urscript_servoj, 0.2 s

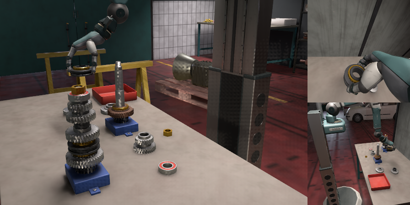R joints 14 66 107 -36 37, 605 -103 994, 28 31 -91, 73 -68 0, 68, tips 15 5 125, 21 88 126, 3 88 126. Torso joints 936. Base. Camera 983 873 1201, -54 -78 -31, -82 58 -2
servoj([0.2458, 1.1491, 1.8687, -0.6334, 0.6526])
rq_move(75)
set_thumb([0.015, 0.005, 0.125])
set_index([0.021, 0.088, 0.126])
set_middle([0.003, 0.088, 0.126])
set_torso([0.936])
set_base([0.000, 0.000, 0.0000])

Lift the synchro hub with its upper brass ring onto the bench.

servoj([0.2688, 1.2990, 1.7139, -0.6283, 0.6550])
rq_move(114)
set_thumb([0.018, 0.048, 0.116])
set_index([0.020, 0.060, 0.122])
set_middle([0.004, 0.072, 0.123])
set_base([0.000, 0.000, 0.0002])
